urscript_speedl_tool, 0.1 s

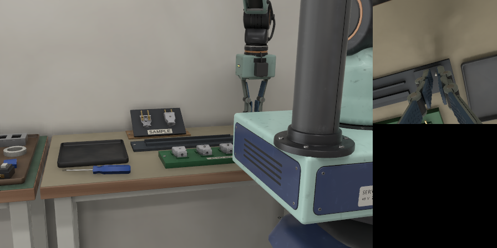R 190 274 1133, 0 100 0, 97 0 23, 12. Base. Camera 1179, 0 25 97, 100 -1 0

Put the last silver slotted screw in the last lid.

speedl(in_tool([-0.001, -0.002, 0.043, 0.00, 0.00, -0.05]), a=5)
rq_move(233)
set_base([0.000, 0.000, 0.00])
